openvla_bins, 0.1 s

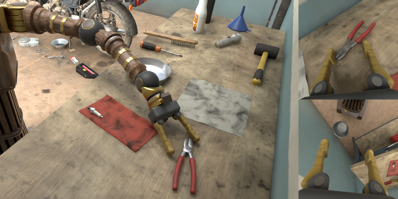R -602 -121 670, -8 79 61, 94 -15 32, 100. L 92 122 713, 47 83 -31, -83 29 -48, 75. Camera 543, 8 -79 -61

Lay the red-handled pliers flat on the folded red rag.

128 128 128 128 128 128 255 126 126 130 134 126 130 174
